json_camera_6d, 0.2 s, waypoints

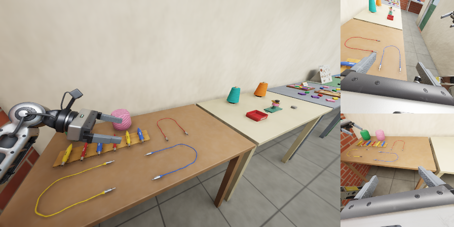R 381 114 219, -55 6 83, 74 -44 52, 110. L -181 54 394, 85 24 46, 33 44 -83, 110. Base. Head 4 29. Camera 487, 0 -87 -49
{"right": {"position": [0.381, 0.114, 0.219], "rotation": [-0.397, -0.897, -0.197, 0.736, -0.439, 0.515], "gripper": 0.110}, "left": {"position": [-0.181, 0.054, 0.394], "rotation": [0.401, -0.865, -0.300, 0.332, 0.442, -0.833], "gripper": 0.110}, "base": [0.000, 0.000, 0.000], "head": [0.074, 0.513]}

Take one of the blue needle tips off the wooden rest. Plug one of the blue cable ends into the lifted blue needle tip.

{"right": {"position": [0.381, 0.114, 0.220], "rotation": [-0.397, -0.897, -0.196, 0.736, -0.438, 0.517], "gripper": 0.110}, "left": {"position": [-0.181, 0.054, 0.395], "rotation": [0.401, -0.866, -0.299, 0.331, 0.441, -0.834], "gripper": 0.110}, "base": [0.053, 0.000, 0.000], "head": [0.074, 0.513]}
